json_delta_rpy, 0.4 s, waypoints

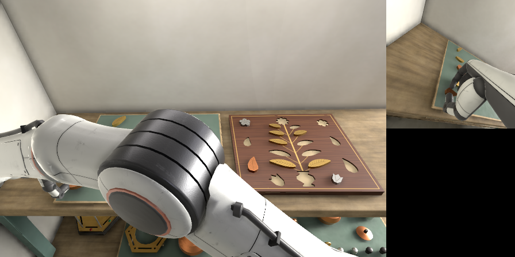R 309 682 26, -1 1 -100, 100 -6 -1, 6, tips 24 45 155, 25 84 156, 9 62 98, -14 57 88, -30 57 79. Base. Camera -35 213 605, 74 19 -65, 22 -97 -4

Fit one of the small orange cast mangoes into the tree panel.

{"arm": {"position": {"x": -0.3, "y": 0.0, "z": 10.1}, "rotation": {"roll": 0.0, "pitch": -0.4, "yaw": -0.6}, "grip": 0.00, "thumb": {"thumb_x": 1.2, "thumb_y": 11.1, "thumb_z": -4.6}, "index": {"index_x": 2.1, "index_y": -10.9, "index_z": -4.9}, "middle": {"middle_x": 0.0, "middle_y": 0.0, "middle_z": -5.6}, "ring": {"ring_x": 0.1, "ring_y": 0.9, "ring_z": -5.4}, "little": {"little_x": 0.0, "little_y": 1.2, "little_z": -4.1}}, "base": {"forward": -0.1, "left": 0.1, "turn_left": 0.0}}
